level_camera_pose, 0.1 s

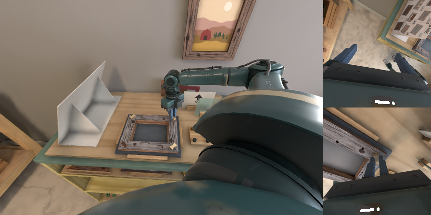R 58 459 446, 6 100 -6, 75 0 66, 12. L -580 106 138, -7 94 34, 98 1 19, 110. Base. Head -45 42. Camera 522, 0 67 74, 100 0 0
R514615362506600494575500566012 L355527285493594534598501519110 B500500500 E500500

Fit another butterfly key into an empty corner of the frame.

R515619361506600493575500567000 L355527285493594533598501519110 E501500
